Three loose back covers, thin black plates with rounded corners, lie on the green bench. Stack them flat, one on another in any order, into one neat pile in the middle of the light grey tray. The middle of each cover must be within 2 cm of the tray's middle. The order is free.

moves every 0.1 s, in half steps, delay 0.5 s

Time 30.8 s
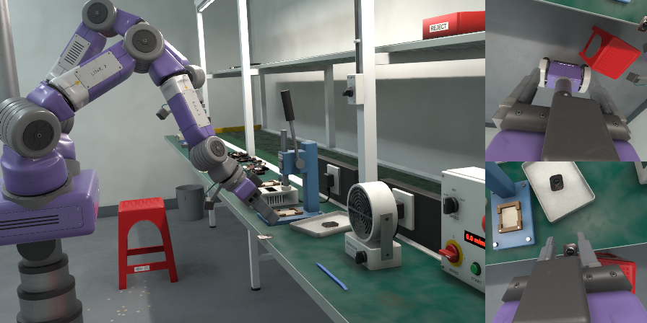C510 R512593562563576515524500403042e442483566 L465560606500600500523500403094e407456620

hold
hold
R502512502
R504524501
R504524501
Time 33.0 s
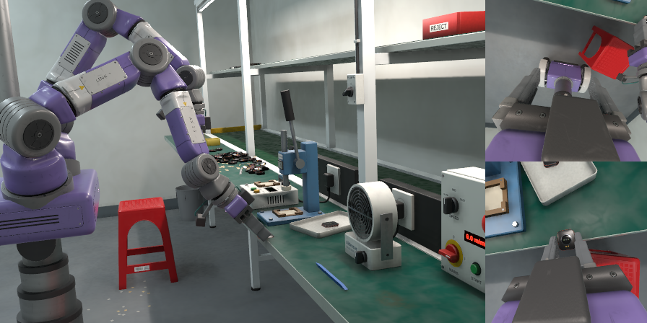C510 R509601561562577515524500403032e443490571 L465560606500600500523500403094e407456620

hold
hold
R523482506
R552468515
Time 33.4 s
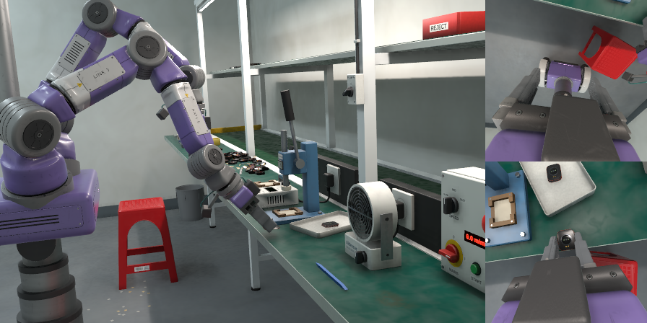C510 R513596562563577515524500403032e443487568 L465560606500600500523500403094e407456620

R573476523
R586494527
R593500528
R591502528
R582502526
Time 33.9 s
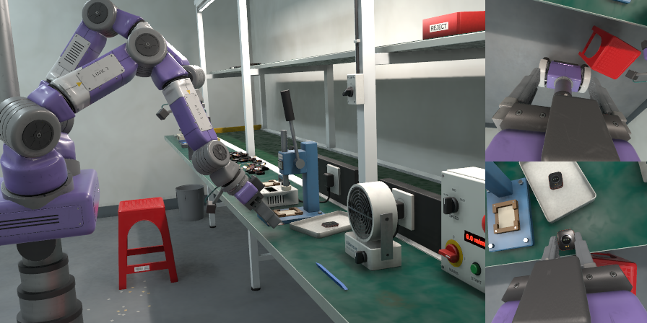C510 R517593563563577515524500403032e443485567 L465560606500600500523500403094e407456619

R571506522
R552520515502500498500
R534534508
R516532507500500500500
